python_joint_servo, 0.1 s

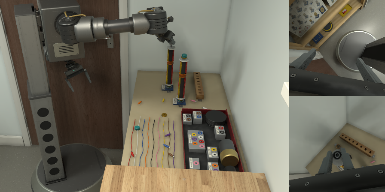R joints 97 22 -102 99 -48 -30 -46, 664 -51 1093, 65 32 -69, 44 -90 0, 24. L joints -29 28 -68 136 56 -60 105, 133 106 808, 30 -34 -89, -95 -18 -25, 110. Torso joints 819. Base. Camera -96 -1647 1814, 30 79 -53, 94 -34 1
right.servo_j([1.689, 0.376, -1.777, 1.730, -0.839, -0.532, -0.810])
right.gripper.move(0.024)
left.servo_j([-0.505, 0.492, -1.184, 2.379, 0.977, -1.046, 1.836])
left.gripper.move(0.110)
torso.move(0.819)
base.move(0.000, 0.000, 0.000)

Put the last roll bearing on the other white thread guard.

right.servo_j([1.671, 0.373, -1.785, 1.718, -0.825, -0.534, -0.827])
right.gripper.move(0.000)
left.servo_j([-0.503, 0.491, -1.183, 2.380, 0.978, -1.051, 1.835])
